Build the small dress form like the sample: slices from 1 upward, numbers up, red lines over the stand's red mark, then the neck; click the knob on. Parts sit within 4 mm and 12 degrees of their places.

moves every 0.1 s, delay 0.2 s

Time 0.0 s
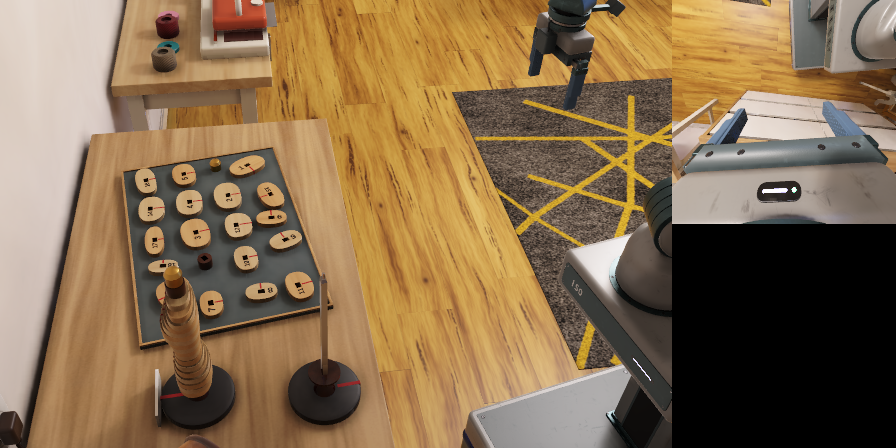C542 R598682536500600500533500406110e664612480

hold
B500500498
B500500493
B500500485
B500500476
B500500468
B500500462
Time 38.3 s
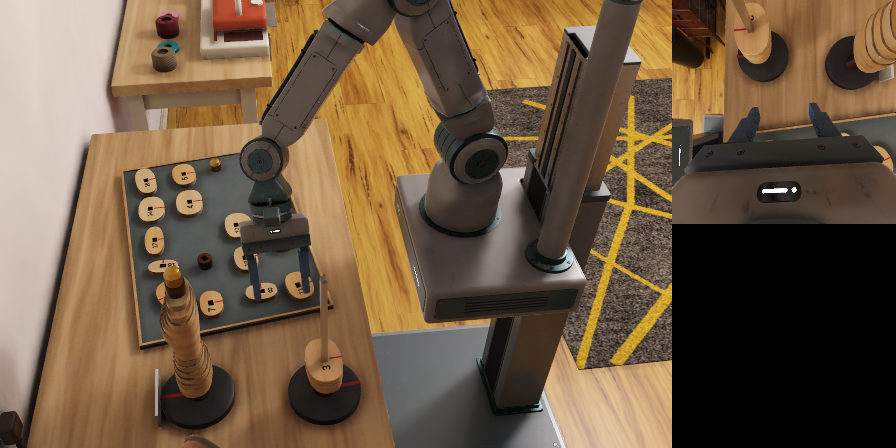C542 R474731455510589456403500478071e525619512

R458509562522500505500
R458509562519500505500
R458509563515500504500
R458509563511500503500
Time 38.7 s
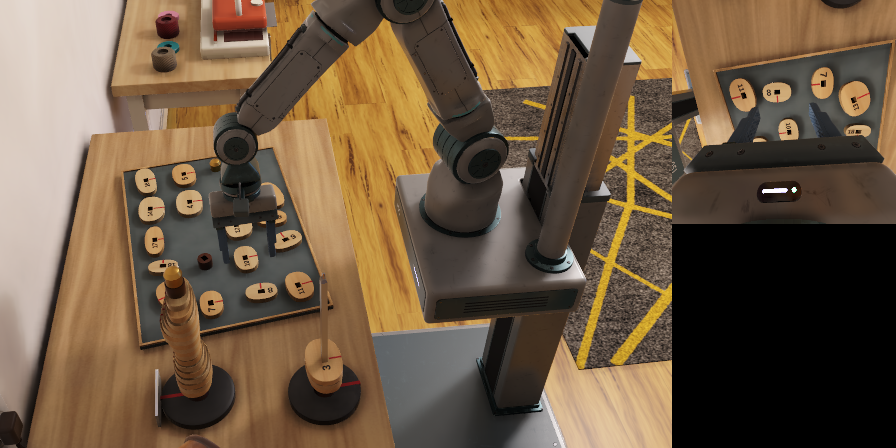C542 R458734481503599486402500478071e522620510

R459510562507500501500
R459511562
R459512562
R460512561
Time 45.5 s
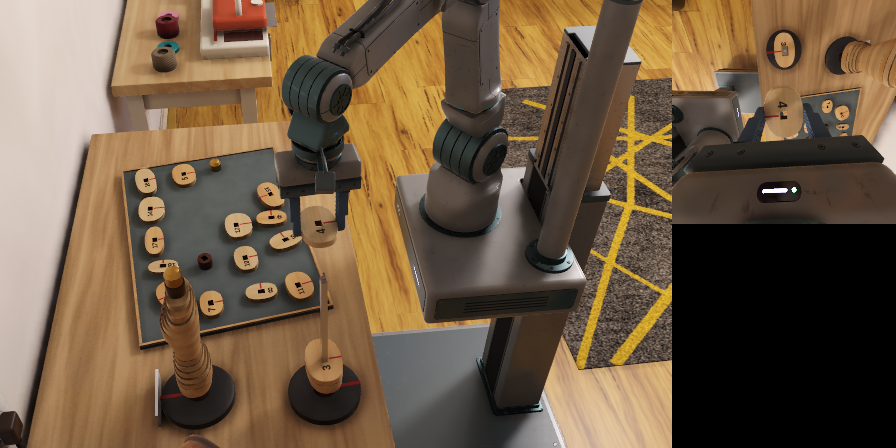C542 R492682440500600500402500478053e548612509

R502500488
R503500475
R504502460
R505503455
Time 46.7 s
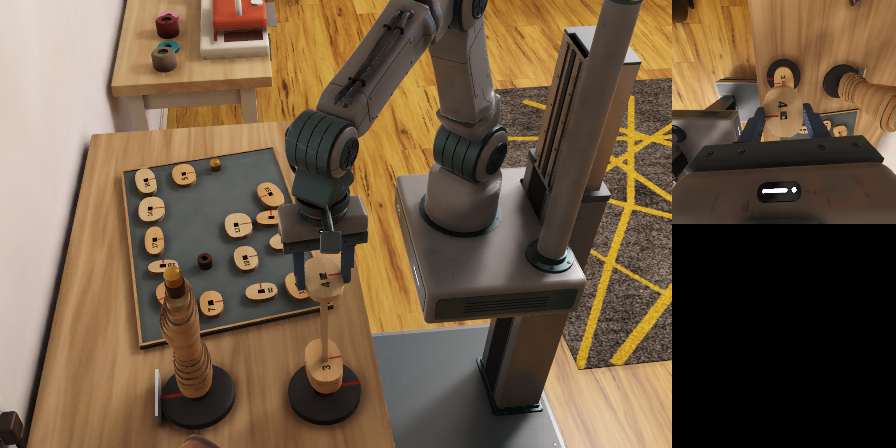C542 R495690421500600498402500478053e540617496

R501531499468500493500
R501535499468500492500
R501538499469500492500
R501547500473500494500
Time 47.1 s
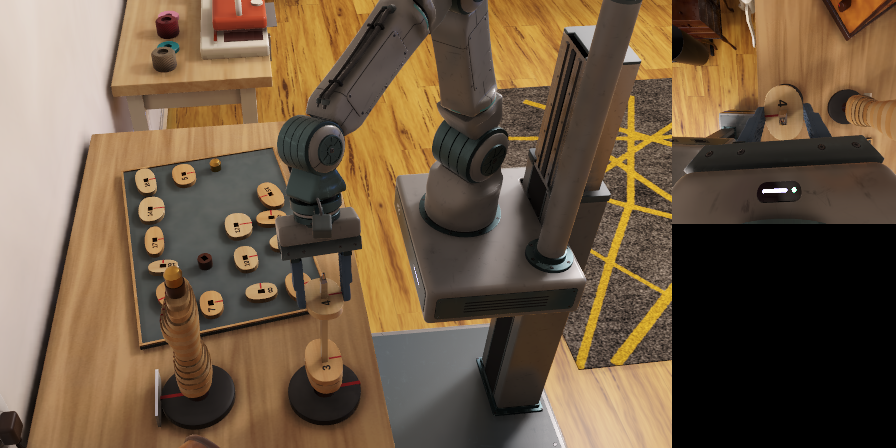C542 R495699420507595468402500478054e542614505

R501556500477500495500e454514502
R500557500486500497500
R501550501494500498500
R501536501
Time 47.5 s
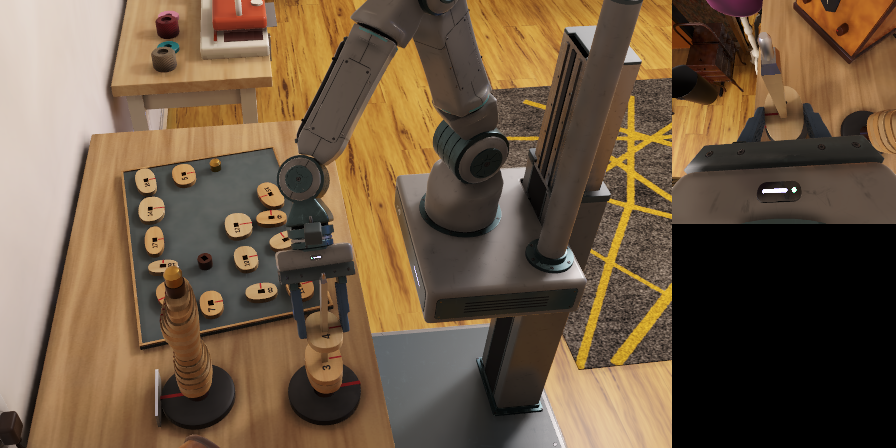C542 R495720420514572432402500479054e532616508

R501523501500500500515
R501511501
hold
hold
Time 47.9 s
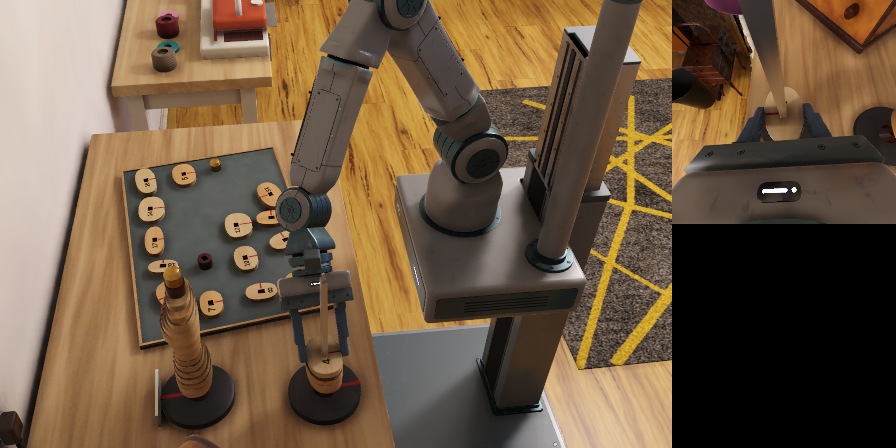C542 R495733421515570430402499479068e518623507

hold
hold
R500500499
hold
hold
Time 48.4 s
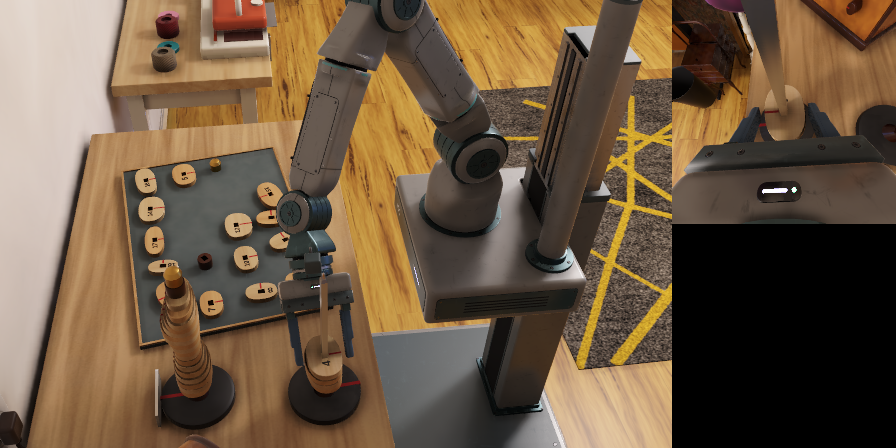C542 R495734420515571431402500479068e517623506

R497494509
R492487521501500500500
R482484540503500501500
R473487554507499501497
R464494564513499502500
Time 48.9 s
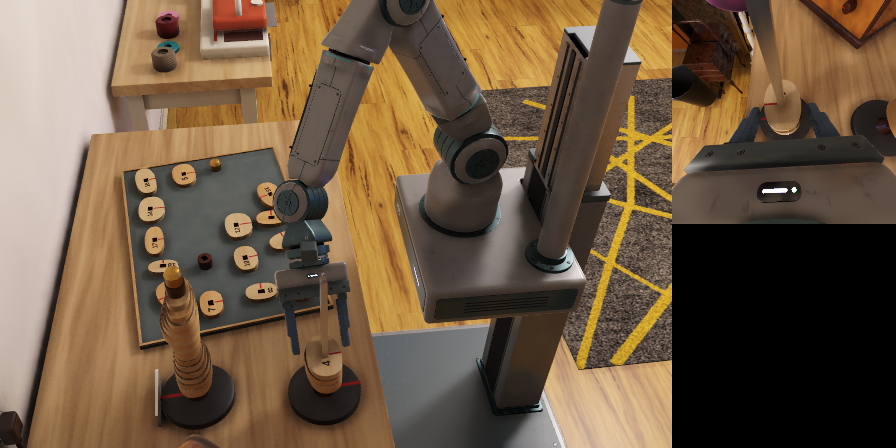C542 R493731426515571431402500479068e520622508

R461499567519499504500
R460503567522500505500
R460505567523499506500
R459507568523499506500
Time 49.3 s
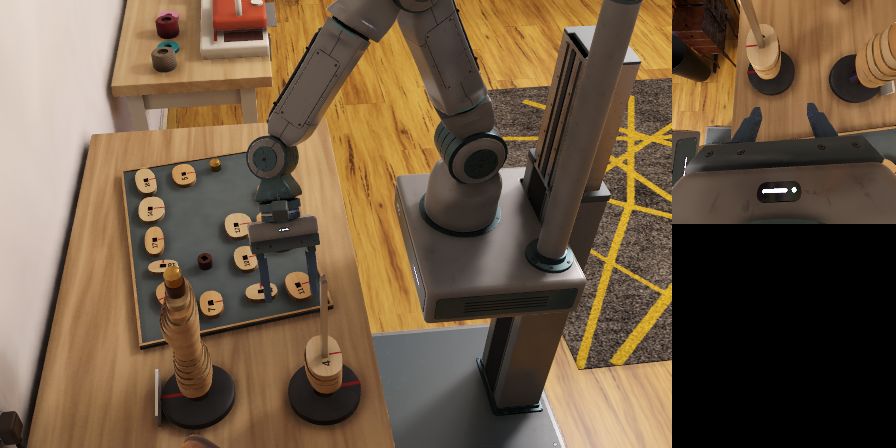C542 R479728452512584447403500478065e526618514

R459508568522499505500
R459508567521499505500
R459509567519499505500
R459509567517499504500
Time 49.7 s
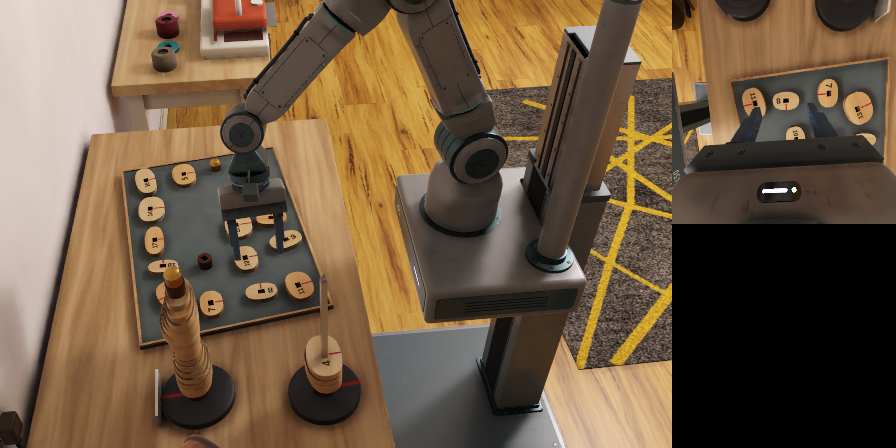C542 R463731479506596474403500477065e525618514

R459509568514499504500
R459510568510499503500
R459511567507499502500
R459511567504498501500
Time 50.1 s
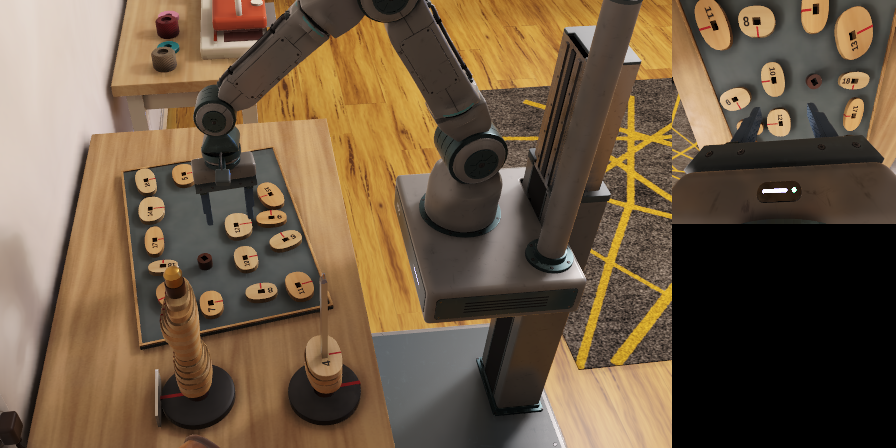C542 R449734503502600494403500475065e517622515

R460511567
R460512567500499501500
R461513566500499501500
R464513560
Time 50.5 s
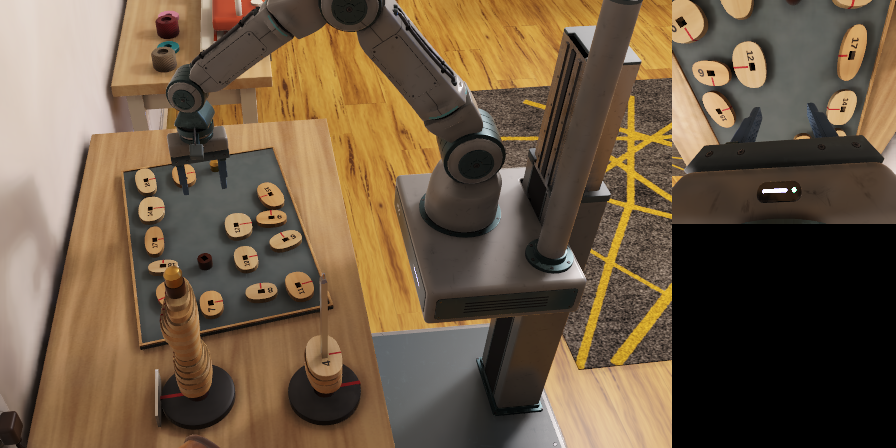C542 R430738534501600500404500473065e505629522

R470511551
R478510536
R487509521500499501500
R494506509
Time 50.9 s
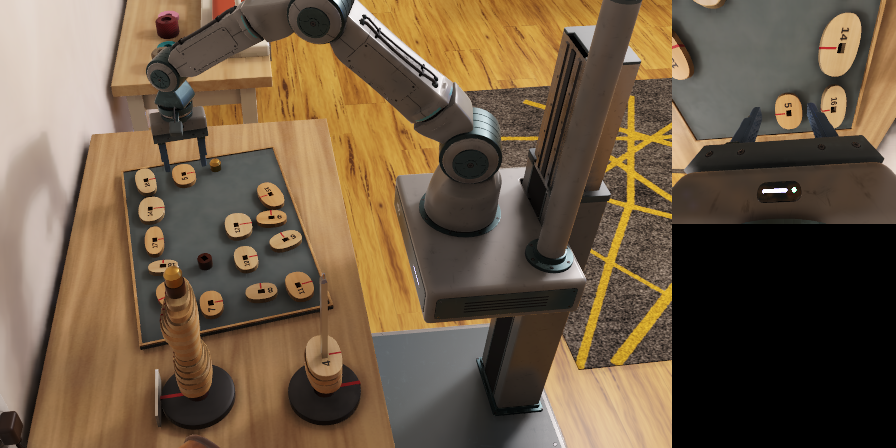C542 R418743555501600500404500472065e492641534

hold
hold
hold
hold
hold
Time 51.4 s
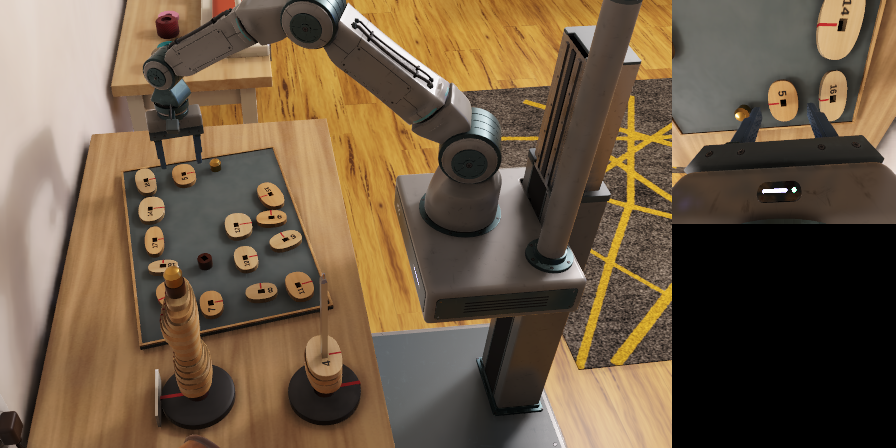C542 R414745561500600500404500471065e489645537

hold
R501500500
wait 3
R501507499500499500500
R501514498
R501519498500499500500
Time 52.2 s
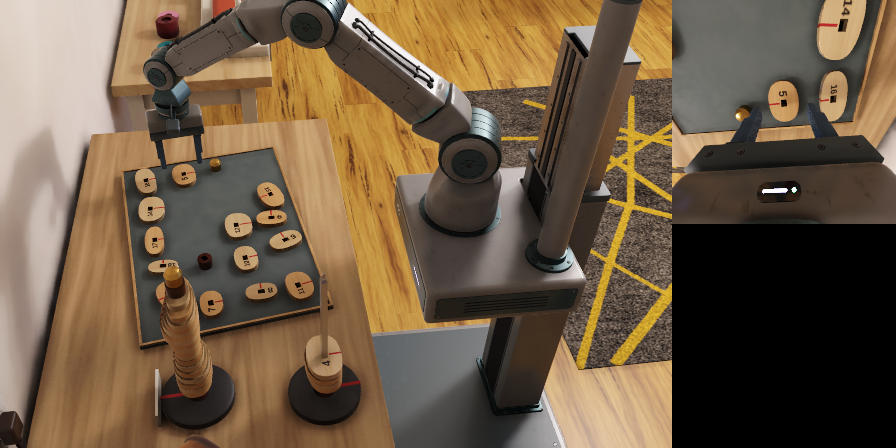C542 R415745561500600500404500471065e489645537

R500518499500499500500
R500513500
R500508500
R500504500
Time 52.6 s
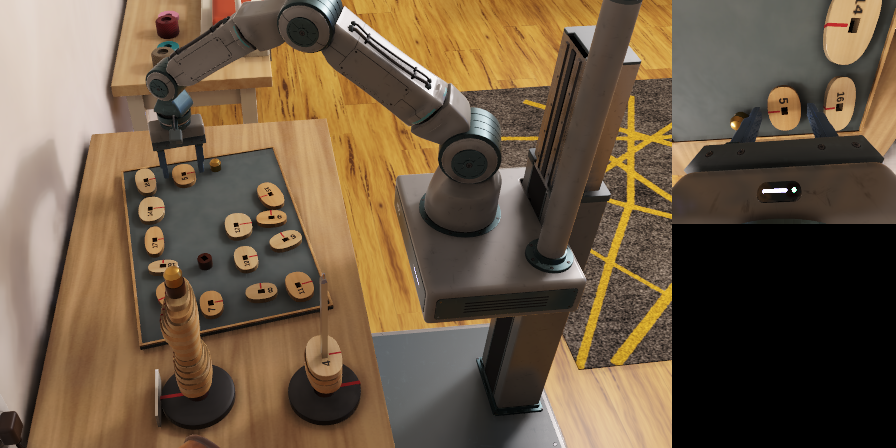C542 R415751560500600500405500470065e487648537

hold
hold
R500500500500500500479
hold
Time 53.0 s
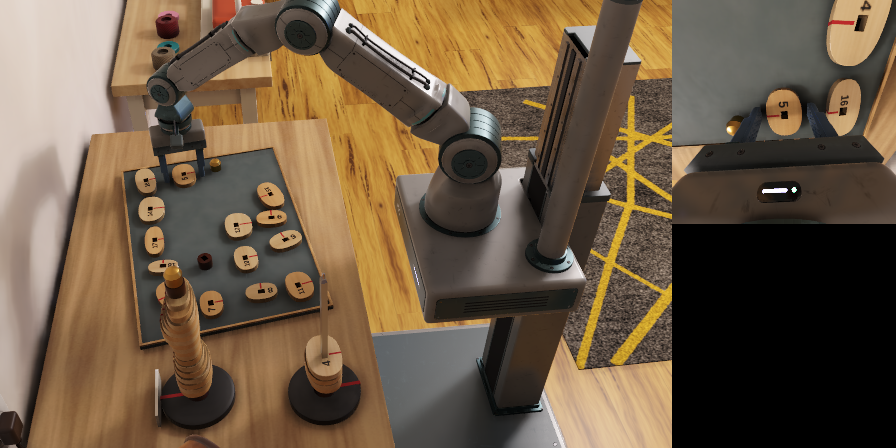C542 R415754560500600500405500470065e486649537

hold
hold
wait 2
R500489500
R502476498
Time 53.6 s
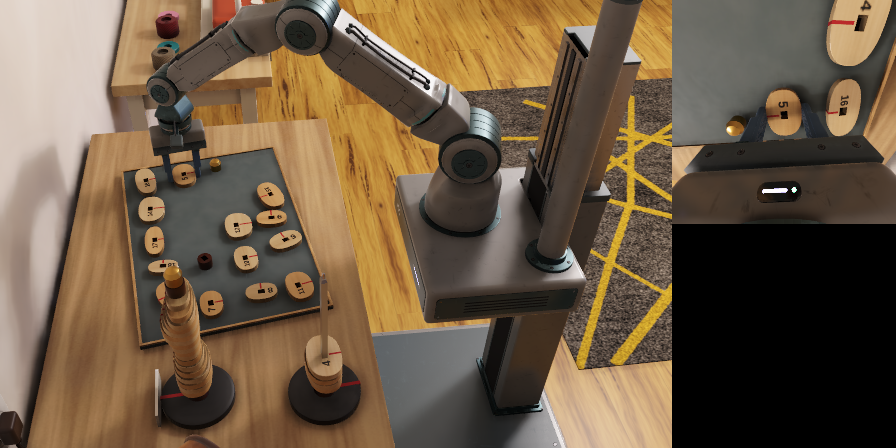C542 R415754560500600500405500470049e486649537

R507458490e518476495
R514447480e527467489
R521442468e534462482
R527445459500501499500e538463478
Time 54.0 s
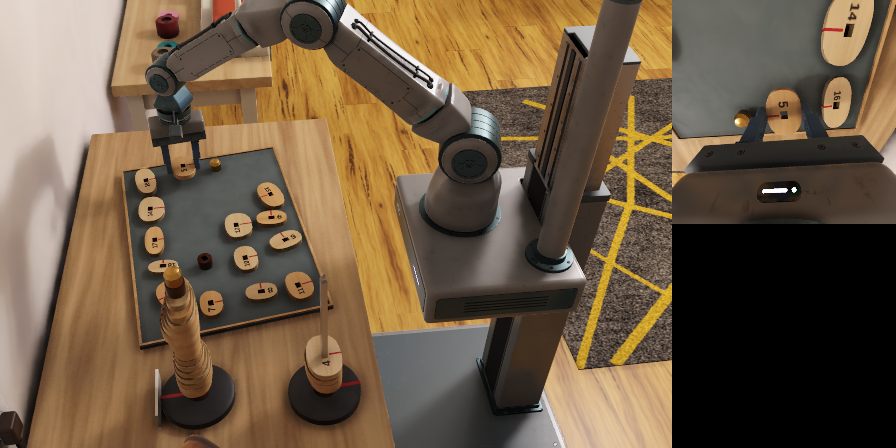C542 R416746559500600500405500470049e490644536

R530450454
R532453452500502499500
R533455450
R534457448
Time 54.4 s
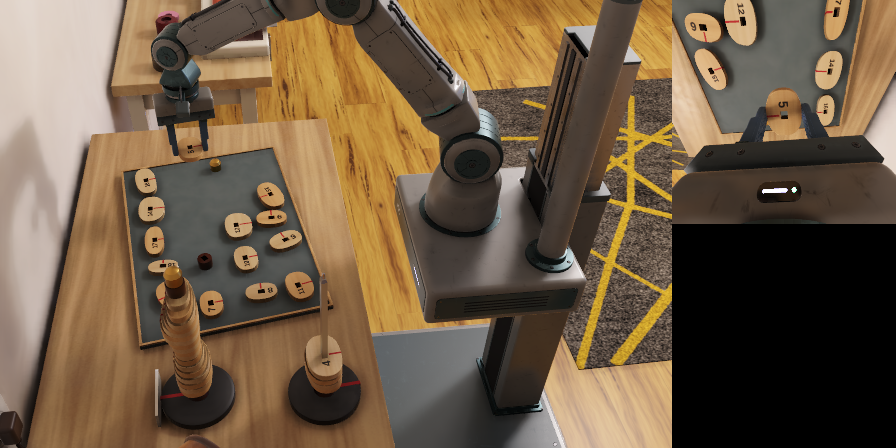C542 R426723544499600500404499471049e505629528

R535460447500501499500
R536462446
R536464444500501500500
R537467443500502500500
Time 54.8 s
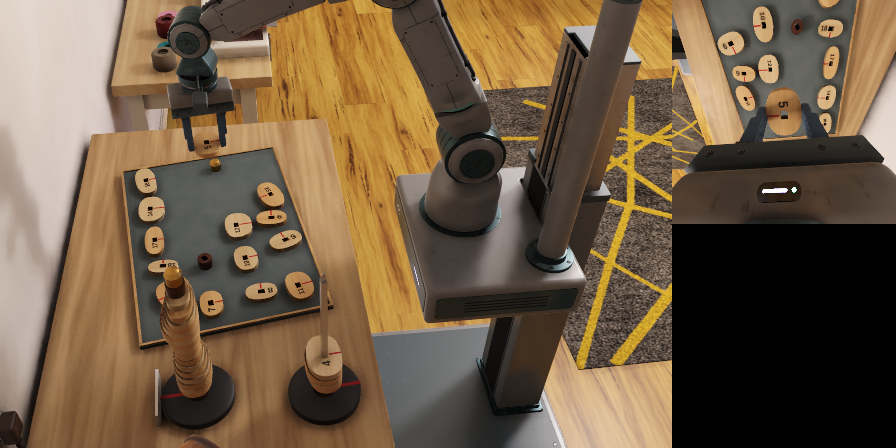C542 R439705523500600500404500473049e523618521

R537469443
R538472442500501499500
R538475441500501499500
R539480440
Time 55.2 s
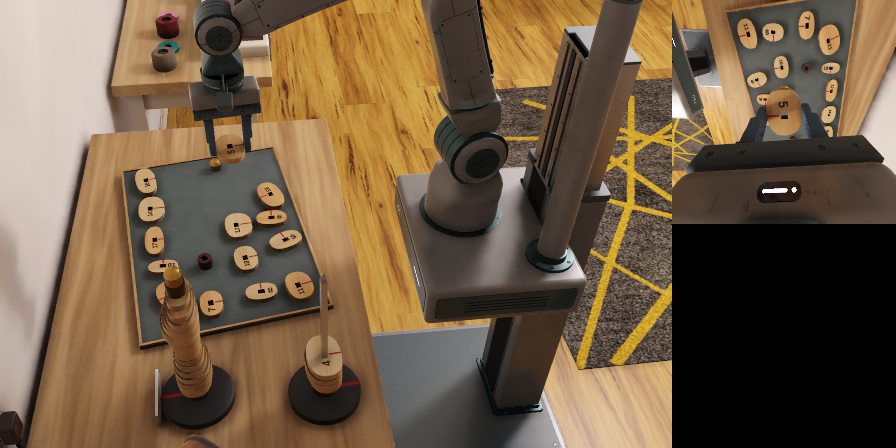C542 R454692500499600500403499475049e539613518

R540485439499501500500
R540490438499502500500
R541495438
R540499439500501499500
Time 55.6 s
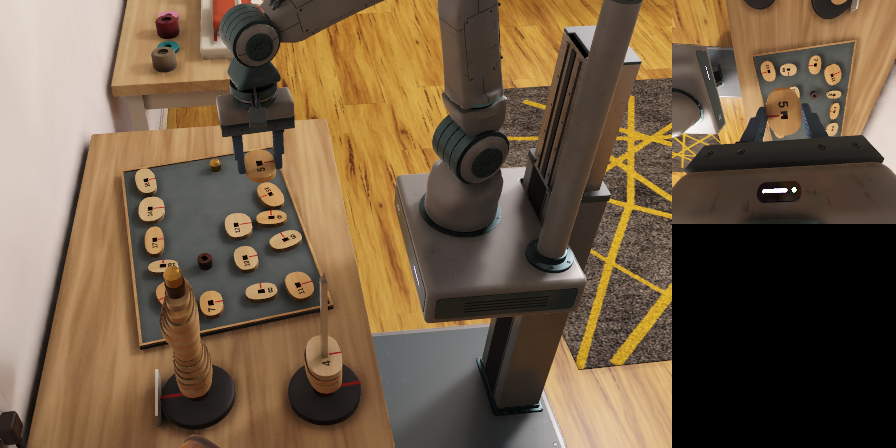C542 R470683475500600500403500476049e547611517

R536500445
R531500453499501500500
R522500466499501500500
R515500478
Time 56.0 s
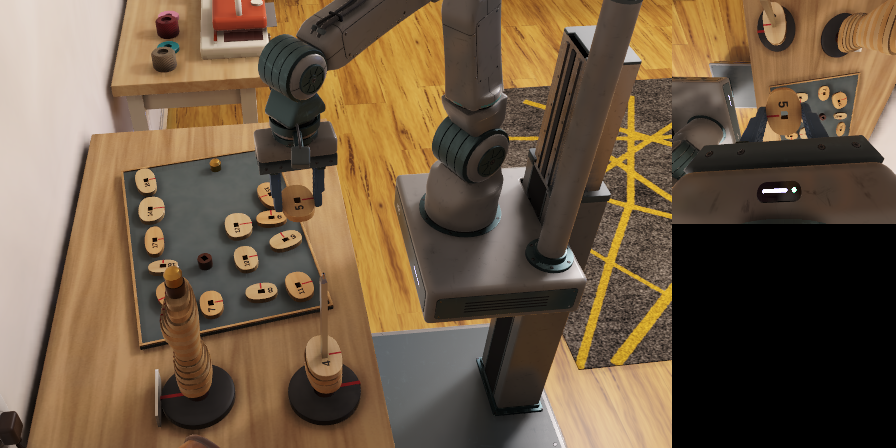C542 R484682453500600501402500478049e548612512

R506500489
hold
hold
R500500501
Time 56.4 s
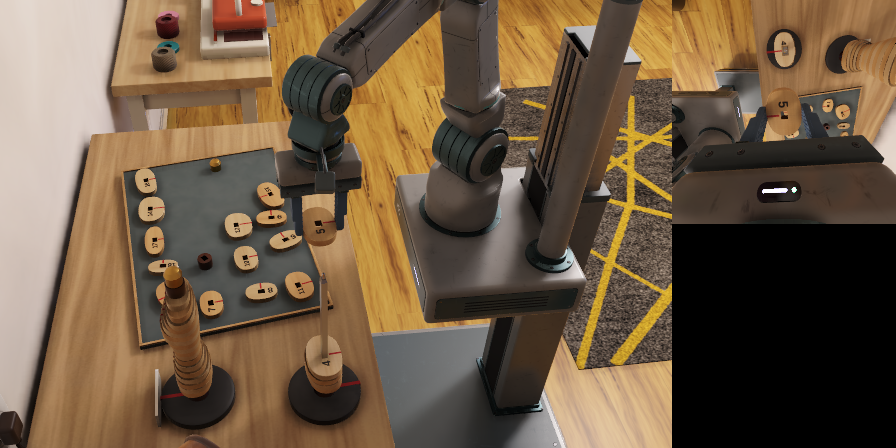C542 R493682440500600500402500479049e547612509

hold
hold
R501500489
R503500476
R504501461
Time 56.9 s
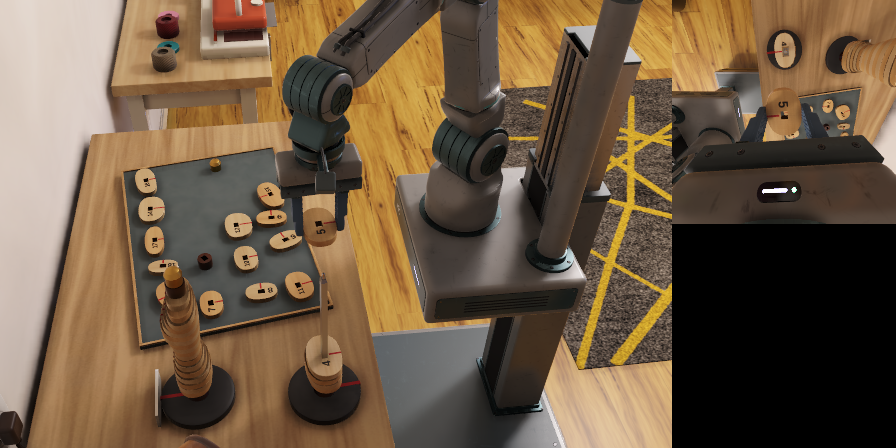C542 R493682440500600500402500479049e547612509

R504502455
R504506464
R503510478
R501512492
